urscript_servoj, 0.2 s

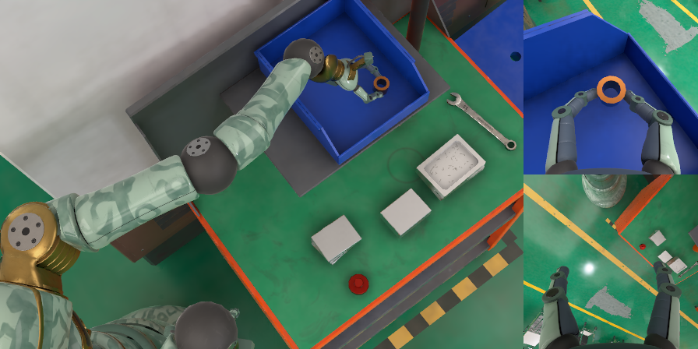R joints 141 4 -106 71 138 -97 -28, 355 48 484, 0 0 -100, 0 100 0, 83, tips 0 -50 96, 0 49 97. L joints 99 27 114 47 -65 -56 11, 499 558 245, 71 15 -69, 20 -98 0, 24, tips 0 18 96, 0 -17 97. Torso joints 444. Camera 511 -27 1460, -15 31 -94, 98 16 -10
servoj([2.4548, 0.0768, -1.8483, 1.2309, 2.4109, -1.6959, -0.4842]) # right
rq_move(0) # right
set_thumb([0.000, -0.050, 0.096]) # right
set_index([0.000, 0.049, 0.097]) # right
servoj([1.7202, 0.4656, 1.9900, 0.8178, -1.1296, -0.9812, 0.1874]) # left
rq_move(183) # left
set_thumb([0.000, 0.018, 0.096]) # left
set_index([0.000, -0.017, 0.097]) # left
set_torso([0.444])

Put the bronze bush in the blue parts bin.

servoj([2.4551, 0.0777, -1.8482, 1.2320, 2.4110, -1.6956, -0.4838]) # right
servoj([1.6829, 0.4741, 2.0097, 0.7998, -1.1034, -0.9643, 0.1727]) # left
rq_move(228) # left
set_thumb([0.000, 0.014, 0.095]) # left
set_index([0.000, -0.011, 0.095]) # left
